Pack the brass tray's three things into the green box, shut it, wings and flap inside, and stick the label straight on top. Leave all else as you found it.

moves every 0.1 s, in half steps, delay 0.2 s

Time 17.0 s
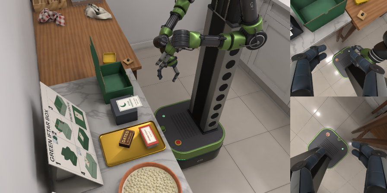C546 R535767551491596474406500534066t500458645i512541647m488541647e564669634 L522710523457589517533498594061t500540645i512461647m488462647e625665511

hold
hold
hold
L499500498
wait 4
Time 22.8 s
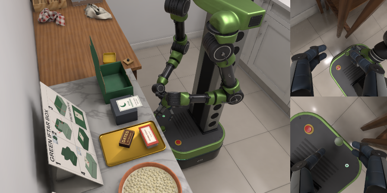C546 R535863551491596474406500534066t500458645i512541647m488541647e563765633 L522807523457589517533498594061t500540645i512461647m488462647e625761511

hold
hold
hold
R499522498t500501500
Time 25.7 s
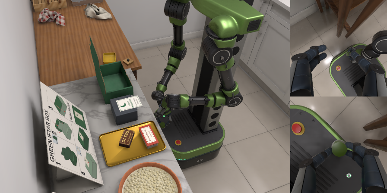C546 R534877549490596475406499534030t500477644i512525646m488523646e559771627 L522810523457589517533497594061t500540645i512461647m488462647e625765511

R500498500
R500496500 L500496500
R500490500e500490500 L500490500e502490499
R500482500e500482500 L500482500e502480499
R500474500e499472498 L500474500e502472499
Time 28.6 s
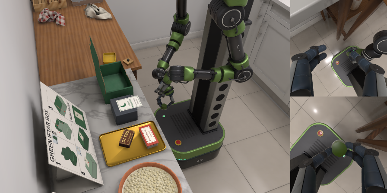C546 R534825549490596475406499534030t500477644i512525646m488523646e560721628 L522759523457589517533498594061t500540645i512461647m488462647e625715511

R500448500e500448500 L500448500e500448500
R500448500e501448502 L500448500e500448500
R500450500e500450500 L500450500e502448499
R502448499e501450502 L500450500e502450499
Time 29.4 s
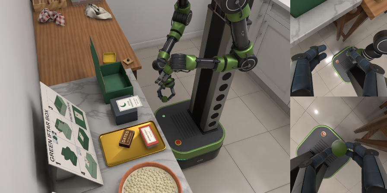C546 R534807549490596475406499534030t500477644i512525646m488523646e560703628 L522740523457589517533498594061t500540645i512461647m488462647e625697511

R500448500e501450502 L500448500e503450501
R500450500e500450500 L500450500e501450502
R500450500e500450500 L500450500e501450502
R500450500e500450500 L500450500e503450501
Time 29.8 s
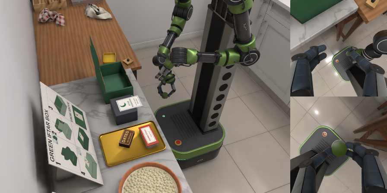C546 R534798549490596475406499534030t500477644i512525646m488523646e560694628 L522731523457589517533498594061t500540645i512461647m488462647e625688511

R500448500i500486495e500450500 L500448500e503450501
R500448500e500450500 L500448500e503448501
R501450502e500448500 L500450500e503448501
R500452500e499448498 L502452499e503448501
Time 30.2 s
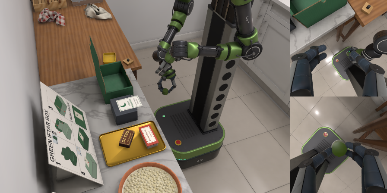C546 R534789549490596475406499534030t500477644i512524646m488523646e560685628 L522722523457589517533498594061t500540645i512461647m488462647e625679511

R500458500e498450494 L502458499e503448501
R502466499e496456495 L501466502e503454501
R503474501e499468496 L501474502e502466499
R503482501e500480500 L500480500e502478499
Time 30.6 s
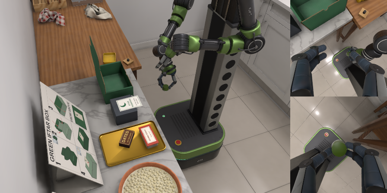C546 R534780549490596475406499534030t500477645i512524646m488523646e560676628 L522714523457589517533498594061t500540645i512461647m488462647e625670511

R500488500
hold
hold
hold
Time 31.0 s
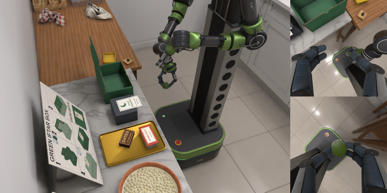C546 R534777549490596475406499534030t500477645i512524646m488523646e559671627 L522710523457589517533498594061t500540645i512461647m488462647e625665511

R491482497498504492500 L479492500508500506500
R480466492496508482500 L458486501514500510500
R475446481493514473500 L437482501521500514500
R474434471493516466500 L427480502526500517500
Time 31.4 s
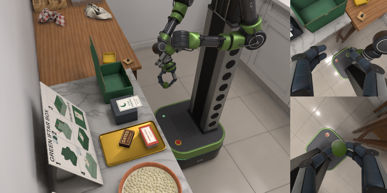C546 R534775548492596474406502535030t500477645i512524646m488523646e559671627 L520709523456587520533496594061t500540645i512461647m488462647e624665511

R477424461492518463500 L425480501531502519500
R478422457492518461500 L426478499532502521500
R482424457492518461500 L428478498532500521500
R482426457492518461500 L430476497532500521500
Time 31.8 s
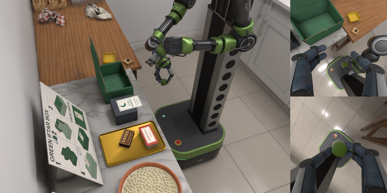C546 R530763543510595470413523544030t500477645i512524646m488523646e561672623 L507706524447578534535484592061t500540645i512461647m488462647e615669512

R483430459492518461500 L429476496532500521500
R481434460492518461500 L430476491532500521500
R478438465492518461500 L435478487532500521500
R475442468492518461500 L441480486532500521500
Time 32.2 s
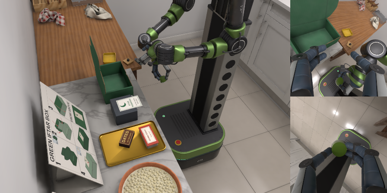C546 R527750535528588463427545551030t500477645i512524646m488523646e557673617 L494701523438562548538470588061t500540645i512461647m488462647e604672511

R474446473492518461500 L451482484532502521500
R471448476492518461500 L459484484531502519500
R468450479490518461500 L467488483530500520500
R463454484490518461500 L474490483530500520500
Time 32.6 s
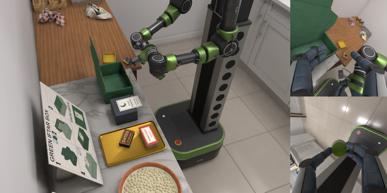C546 R522740529544577455446563556030t500477645i512524646m488523646e553674612 L483698521432543559544459580061t500540645i512461647m488462647e594674508

R459456490492518461500 L479492486530500522500
R457458497492518461500 L482492485530500520500
R452460501492518461500 L488494489524500515500
R449462506492518461500 L493494490518500511500
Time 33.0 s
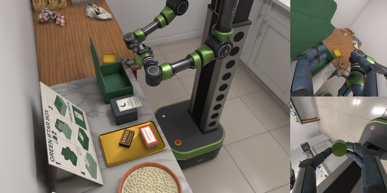C546 R516731526556562445470577557030t500477645i512524646m488523646e547674608 L478696518428522566550450571061t500540645i512461647m488462647e587674505

R445464511492518461500 L497496497511500507500
R442464517492518461500
R435466521492518461500
R431464527492518461500
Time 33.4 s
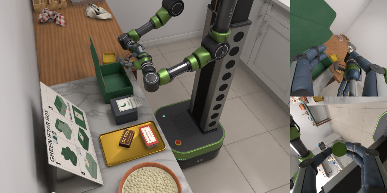C546 R506724527563544436497584554030t500477645i512524646m488523646e541674605 L476695516427510568553446566061t500540645i512461647m488462647e583674503

R424464533492518463500
R421462536492518463500
R415460536492518463500
R412458535492518461500
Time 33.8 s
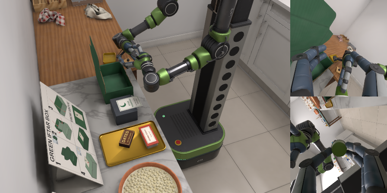C546 R493717531563525427524584549030t500477645i512524646m488523646e533673603 L476695516427510568553446565061t500540645i512461647m488462647e583674503

R414456528492518463500
R420454518493516465500
R427454501492514469500
R436456485493514471500
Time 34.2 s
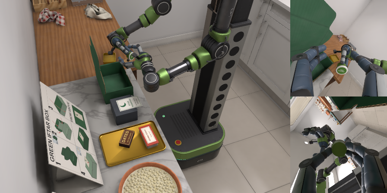C546 R477709537558506419548578541030t500477645i512524646m488523646e524671603 L476695516427510568553446566061t500540645i512461647m488462647e583674503

R451462472494512475500
R462470466495510478500
R479480475
R492490488500504494500
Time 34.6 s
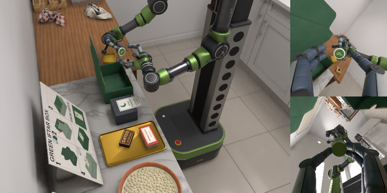C546 R465702534552493415564569533030t500477645i512524646m488523646e518669602 L476695516427510568553446566061t500540645i512461647m488462647e583674503

hold
R503498501500502500500
hold
hold
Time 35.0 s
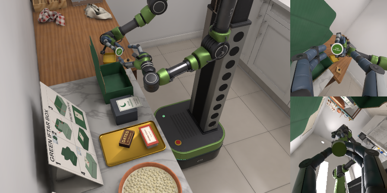C546 R463700531550491414568566532030t500477645i512524646m488523646e518669601 L476695516427510568553446566061t500540645i512461647m488462647e583674503

hold
hold
R504498501 L504498501
hold
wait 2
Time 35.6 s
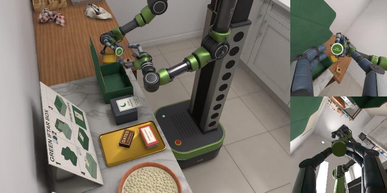C546 R463700532549490414568567531030t500477645i512524646m488523646e518669601 L477695516427510568553446566061t500540645i512461647m488462647e583674503

hold
L490506514501500497500t500498500i500501500m500501500
L478512528501498497500t500493499i500505499m500505499
L471516539501498497500t500498500i500502500m500502500
L471516539501498497500t500492499i500507499m500507499
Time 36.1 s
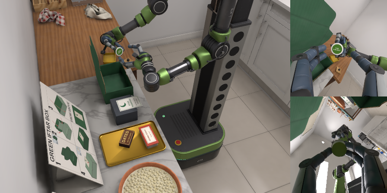C546 R464700532549490414568567531030t500477645i512524646m488523646e518669601 L476695517427510568553446565061t500539645i512461647m488462647e583674503

L476514535t500502500i500500501m500499500
L478510530i500499500m500499500
L481508527
L485508524i500499500
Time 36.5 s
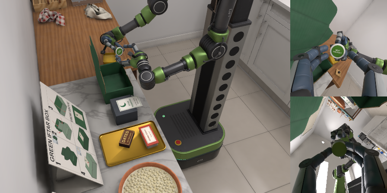C546 R463700532549490414568567531030t500477645i512524646m488523646e518669601 L471698524427511567551445565049t500533645i512466646m488467646e580674502

L490506516
hold
hold
L502498499
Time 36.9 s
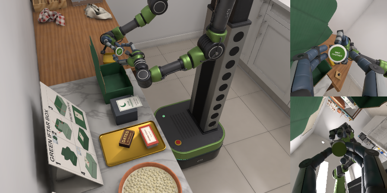C546 R464700532549490414568567531030t500477645i512524646m488523646e518669601 L467700528426511567551445565056t500537645i512464647m488465646e577674502

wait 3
Lt500492500i500508500m500508500
Rt500512497 Lt500488500i500512500m500512500
Lt500488500i500512500m500512500
Lt500489500i500512500m500512500
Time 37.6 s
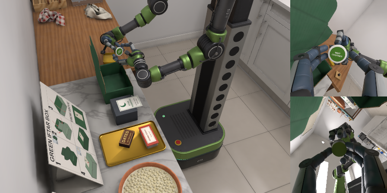C546 R464700532549490414568567531030t500477645i512524646m488523646e518669601 L467700528426511567551445566048t500533645i512467647m488468647e577674502

Lt500501500i500501500m500500499
Lt500496498i500505498m500504498
Lt500490496i500509496m500508497
Lt500487496i500511496m500510497
Lt500487496i500513497m500512497
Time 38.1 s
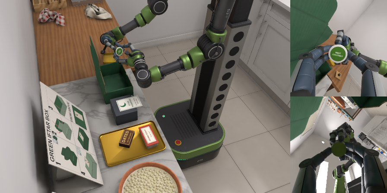C546 R464700532549490414568567531030t500476645i512524646m488522646e518669601 L467700528426511567551445566035t500526645i512474647m488475646e577674502

Li500513497
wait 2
R502498499t500507498i500494499m500495499
Rt500499500i500499500m500499500
Rt500498500i500501500m500501500
Rt500497500i500502500m500503500
R501500502t500497500i500504500m500504500
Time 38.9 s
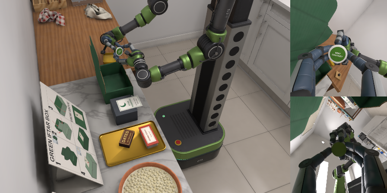C546 R464700532549490414568567531032t500475645i512525646m488523646e518669601 L467700528426511567551445566032t500524644i512474646m488476646e577674502

R497500505t500492500i500508500m500509500
R486506521t500484500i500516500m500517500
R474514538t500484500i500515500m500516500
R465516549501500502500
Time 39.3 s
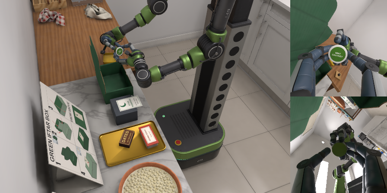C546 R463700532549490414568567531044t500469645i512531646m488530646e518669601 L467700528426511567551445566032t500524644i512474646m488476646e577674502

R468510550502498506500i500505500
R482486550502498514500 L498504501494500496500
R499458549505498522500 L496510499486498488500
R496432545508500531500 L492516501477498480500
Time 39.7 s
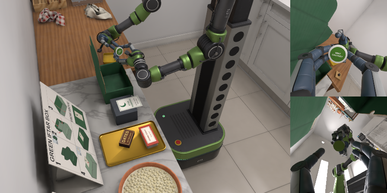C546 R457703540550491414566568531071t500455645i512543646m488543646e509666603 L467700528426511567551445566032t500524644i512475646m488476646e577674502

R484418541510498537500 L490520501471498476500
R464420533508498539500 L487524500468498473500
R454434525509498541500 L483528499467498469500
R452450520509498541500 L481530500467498469500
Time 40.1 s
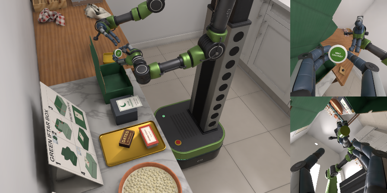C546 R455691548550506414552578536071t500455645i512544646m488543646e516668606 L465703528428529563544449574032t500524644i512475646m488476646e578674502

R459460517509498541500 L481528500465496469500
R471468516507498542500 L485528500465496471500
R482472514507498542500 L487526500465498471500
R487478511509498541500 L487526500465498471500
